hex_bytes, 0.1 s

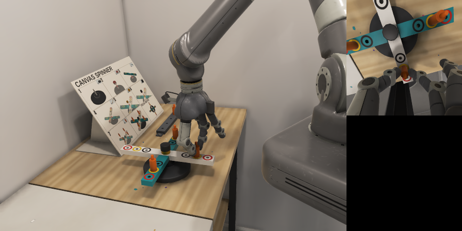R 40 412 740, 3 100 4, 61 -5 79, 14, tips 0 -19 176, 30 94 177, 0 18 178, -30 103 174. Base. Camera 508, -2 39 92, 100 6 0

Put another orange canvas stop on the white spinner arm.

800800800800800800E108007EE801800800800800815804800800800800800800
